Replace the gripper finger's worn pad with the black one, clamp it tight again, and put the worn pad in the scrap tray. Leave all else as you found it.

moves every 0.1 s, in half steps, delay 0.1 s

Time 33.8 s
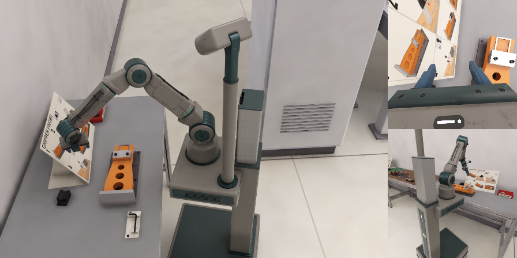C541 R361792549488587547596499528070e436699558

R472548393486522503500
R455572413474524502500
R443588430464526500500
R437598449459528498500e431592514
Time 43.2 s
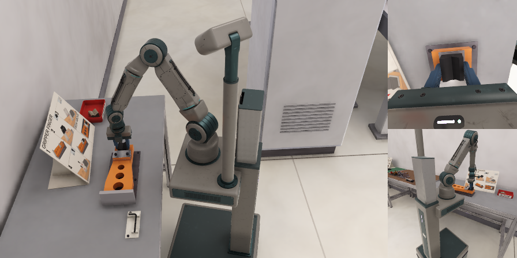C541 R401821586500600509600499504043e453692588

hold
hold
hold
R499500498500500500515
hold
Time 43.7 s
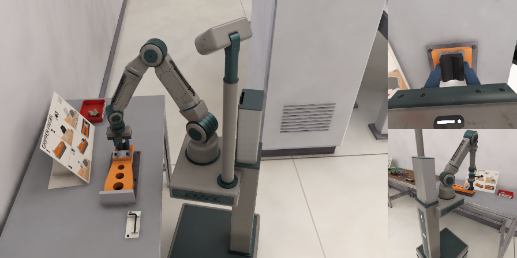C541 R401821585500600509600500504058e453692588

R500498500
R502478499
R502454499498498501500
R506446513499472498500
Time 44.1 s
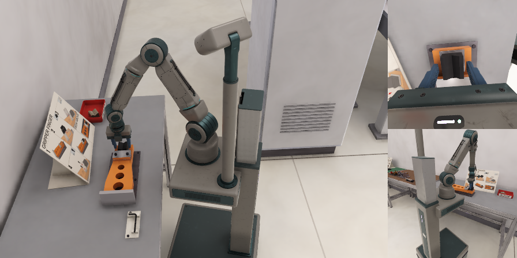C541 R401817585500600509600500504058e456690587

R514454533499442494500
R520468550498416492500
R525478559498404492500e546494544
R528484560500396491500e545498547
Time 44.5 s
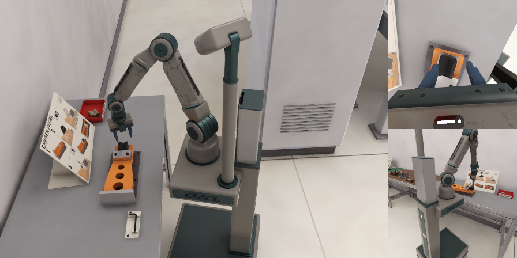C541 R405809594500600508584496554058e466687593

R527486558500396491464e543502546
R522486549500396491500e538504541
R520488539500396491500e535506539
R514492524500394491500e528508538
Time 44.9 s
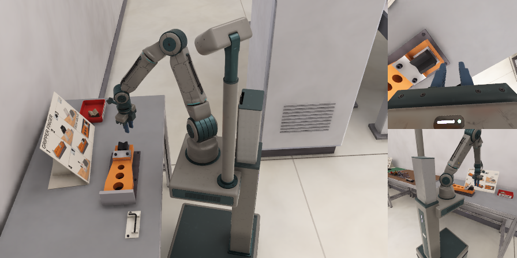C541 R410806604499600507525493596022e474687602

R510496511500394491500e520512537
R502500495500396491500e511516537
R496504479500396491500
R490508462501396493500
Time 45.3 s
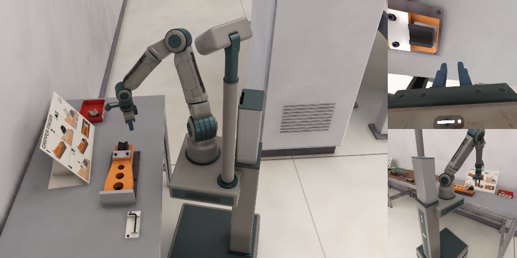C541 R411806604500600507453494588022e477690609

R486512449501396493500e479526535
R481514434500396491500e465534537
R476516425500396491500e454538534
R477518422499396494500
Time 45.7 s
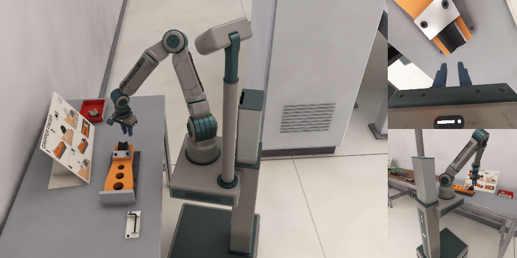C541 R407809591500600507405498532022e471697616

R482518422499396494500
R493514428496398493500
R506512435495400494500e468542529
R520510450491410495500
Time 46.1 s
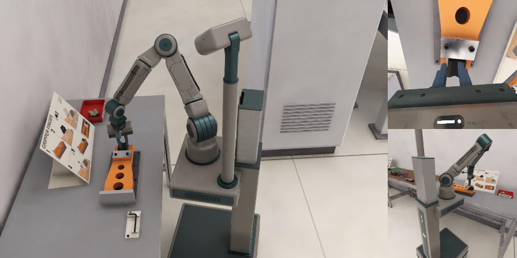C541 R405812576500600505408502461022e462705621

R527506464490422498500
R521504479493450499500
R511502490496478500500
hold
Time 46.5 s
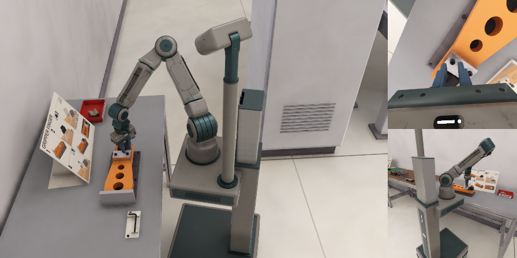C541 R409813571500600500430500429022e462709625

hold
R500510500
R500522500
R500526500
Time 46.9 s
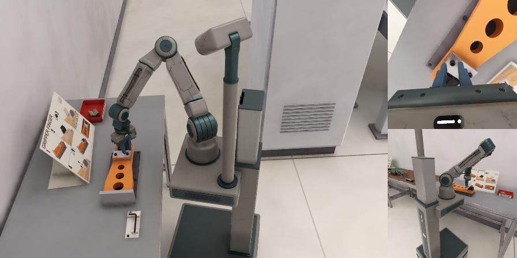C541 R409815571500600499430500429022e461710626

R500524500
R500514500
R500506500500500500478
hold
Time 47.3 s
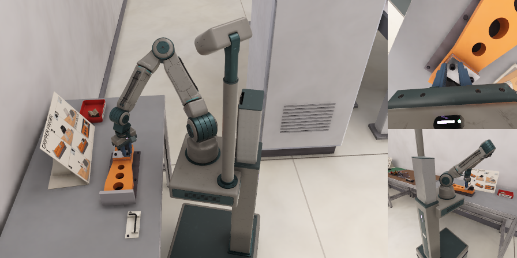C541 R409818571500600499430500429015e459711626

hold
hold
R500500500500508500500
R500500500500550500500e499484485
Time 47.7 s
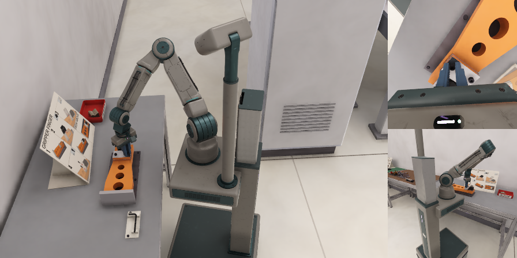C541 R409818571500600499428500430012e459711626

R500500500500594500500
R500500500500620500500
R500500500500624500500e501456448
R500500500500626500500
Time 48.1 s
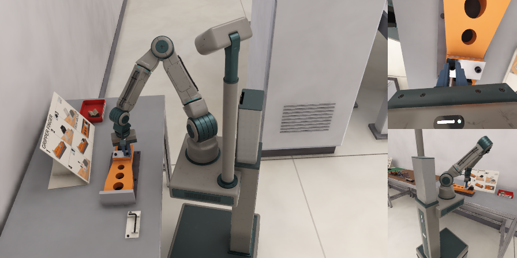C541 R409819571500600499400500498012e459703617

R501500502500626500500e500462446
R501500502500626500500
R501500502500624500500
R503500501502624499500e499470445
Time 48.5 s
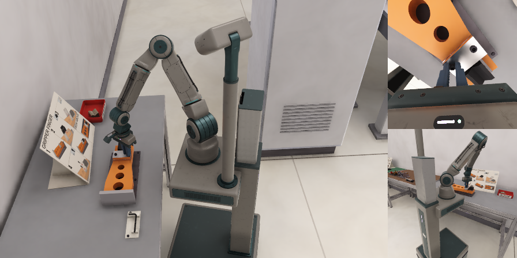C541 R409819571500600499436500577012e459695606

R503498501502626499500
R502498499500626500500
R502498499500624500500
R502498499500624500500e500484455
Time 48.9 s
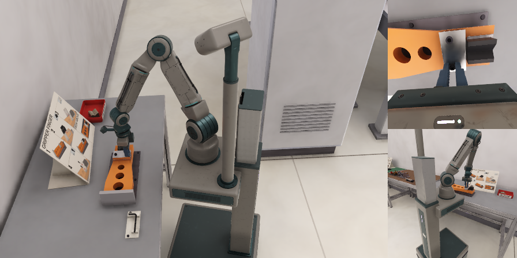C541 R409819571500600500519500598012e458691594

R502498499500626500500
R502498499500626500500
R502498499500624500500
R502498499500624500500
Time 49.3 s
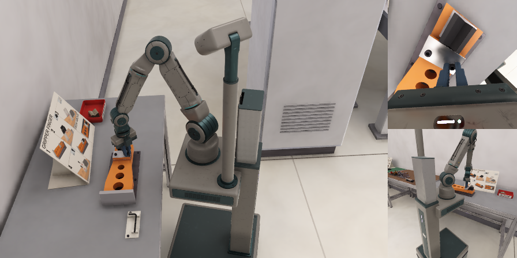C541 R409819571500600500588500547012e458688585

R502498499498624501500e499492467
R502498499498624501500
R502498499500624500500
R502498499500626500500
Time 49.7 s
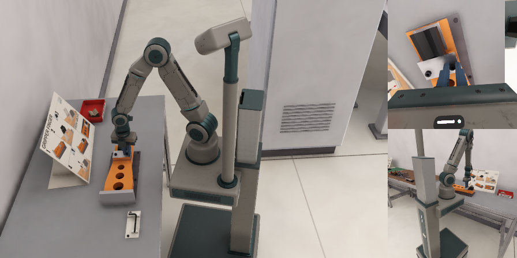C541 R409819571500600500592500461012e457687578

R502498499500618500500e499496471
R502498499500576500500
R502498499500530500500
hold
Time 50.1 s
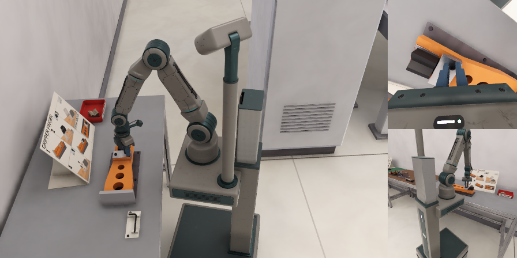C541 R409819571500600500557500418012e457686574

hold
R502498499500500500510
hold
hold
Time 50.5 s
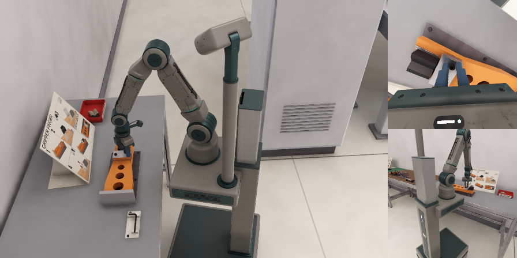C541 R409819571500600500557500418022e458686574

hold
R498500501499492498500
R500494500500450500500
R500488500500404500500
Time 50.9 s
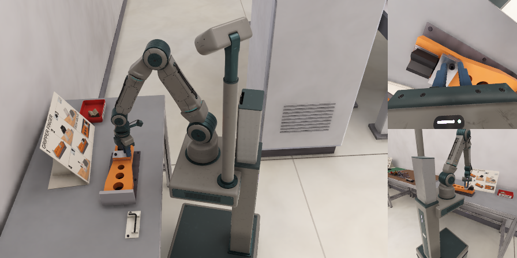C541 R409818571500600500567500426022e458686575

R501484502502380499500
R498486501502376499500e512500534
R494492501500376500500
R489496501499376498500
